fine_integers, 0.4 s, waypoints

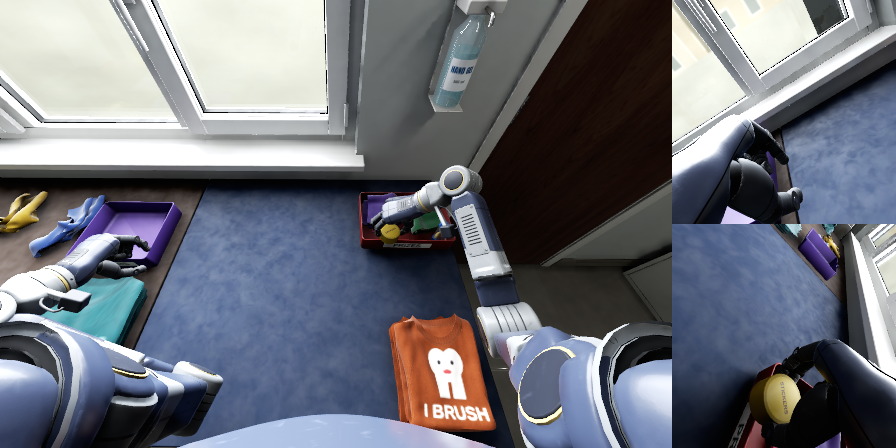R 495 -158 108, 10 0 -100, 6 100 0, 50, tips 15 14 124, 23 79 126, 6 78 125, -11 42 56, -22 42 51. L 362 442 197, 34 -15 -93, -94 0 -34, 17, tips 15 -24 124, 15 -70 125, 6 -43 74, -10 -41 66, -22 -40 59. Base. Head 0 54. Camera 106 0 689, 58 0 -81, 0 -100 0
49470,-15781,10825,969,30417,-17,4979,1508,1411,12440,2348,7931,12574,605,7849,12544,-1051,4233,5594,-2200,4206,5093,36155,44233,19736,-20542,21187,-5255,1724,1498,-2416,12420,1510,-6958,12511,640,-4324,7383,-987,-4053,6585,-2156,-3959,5944,0,0,0,-3,9478

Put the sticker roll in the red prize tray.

53675,-19786,10836,984,30390,-30,3491,1575,2526,12338,2286,7370,12525,608,7172,12420,-1073,4259,5567,-2128,4124,5145,36145,44232,19737,-20547,21190,-5253,1692,1508,-2340,12430,1504,-6902,12503,635,-4338,7409,-988,-4054,6588,-2138,-3960,5955,-5,7,-2,0,9477
